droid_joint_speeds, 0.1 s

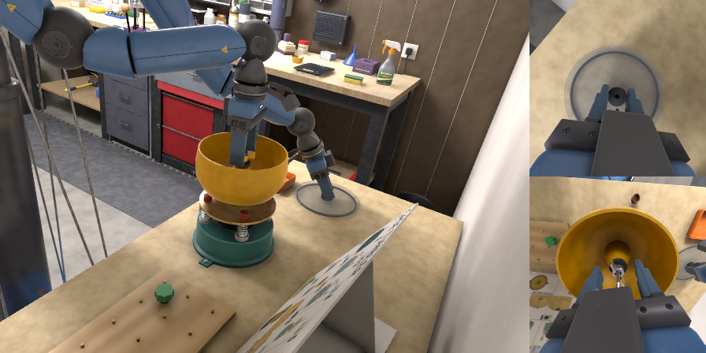R joints -42 42 59 0 -101 -152, 518 175 224, 0 0 -100, -23 97 0, 58. L joints 28 29 40 0 -39 0, 614 502 30, 44 24 -87, 47 -88 0, 33. Torso joints 845. Camera 904 -464 572, -40 79 -47, 85 51 12

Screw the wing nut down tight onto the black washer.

[0.00, -0.01, 0.02, 0.00, -0.01, -0.36, 0.80, 0.00, 0.00, 0.01, 0.00, 0.00, 0.00, 1.00, 0.000]
